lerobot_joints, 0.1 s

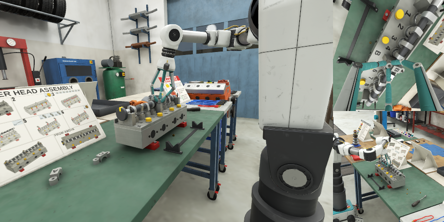R joints 104 69 -94 118 -97 83 -134, 498 -269 957, 27 -2 -96, 96 6 27, 16, tips 0 -13 198, 13 8 199, -13 8 199. Torso joints 319. Base. Camera 49 368 1083, 53 -82 -23, -84 -54 -4
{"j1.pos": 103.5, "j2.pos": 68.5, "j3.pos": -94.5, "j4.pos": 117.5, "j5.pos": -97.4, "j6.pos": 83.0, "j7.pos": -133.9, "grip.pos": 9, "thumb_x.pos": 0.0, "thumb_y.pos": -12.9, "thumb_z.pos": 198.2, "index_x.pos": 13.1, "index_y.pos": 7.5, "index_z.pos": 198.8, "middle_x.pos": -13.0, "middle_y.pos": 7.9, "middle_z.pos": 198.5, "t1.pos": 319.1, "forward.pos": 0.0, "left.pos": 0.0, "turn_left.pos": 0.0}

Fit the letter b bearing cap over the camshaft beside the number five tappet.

{"j1.pos": 103.5, "j2.pos": 68.6, "j3.pos": -94.4, "j4.pos": 117.6, "j5.pos": -97.4, "j6.pos": 83.0, "j7.pos": -133.9, "grip.pos": 10, "thumb_x.pos": 0.0, "thumb_y.pos": -14.4, "thumb_z.pos": 198.2, "index_x.pos": 14.1, "index_y.pos": 8.1, "index_z.pos": 198.8, "middle_x.pos": -14.1, "middle_y.pos": 8.0, "middle_z.pos": 198.6, "t1.pos": 319.1, "forward.pos": 0.1, "left.pos": 0.0, "turn_left.pos": 0.0}
